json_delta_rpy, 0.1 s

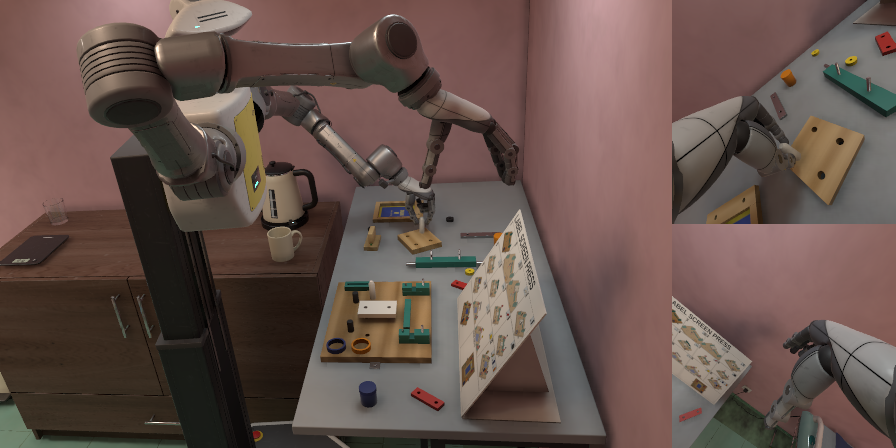R 535 -410 555, 0 0 -100, 100 0 0, 104, tips 9 -10 133, 25 112 135, 7 113 135, -11 113 131. L 531 410 61, 0 0 -100, -99 13 0, 6, tips 16 -35 134, 17 -67 135, 7 -47 80, -11 -44 71. Base. Camera 399 -1259 922, -7 89 -45, 99 3 -11

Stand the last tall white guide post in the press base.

{"left": {"grip": 0.00, "thumb": {"thumb_x": 0.7, "thumb_y": -1.0, "thumb_z": 0.1}, "index": {"index_x": 0.5, "index_y": 1.6, "index_z": 0.1}}}
